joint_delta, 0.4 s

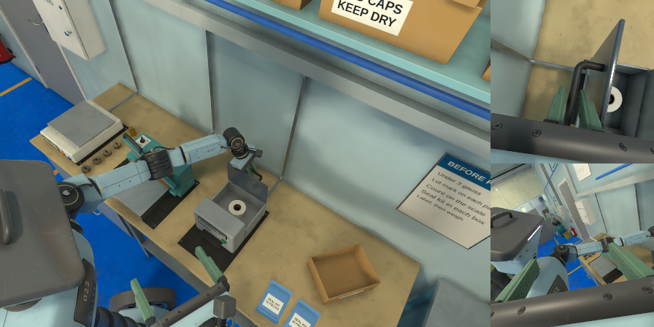R joints 84 23 -27 89 -41 83 -15, 343 -60 1520, -45 88 -13, 88 42 -21, 110. L joints 57 39 -30 38 -118 72 -65, 612 493 974, 38 -18 -91, -70 -70 -15, 20. Torso joints 401. Camera 427 -250 2078, 12 58 -81, 99 -15 3

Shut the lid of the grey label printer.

L500500500500500500500482
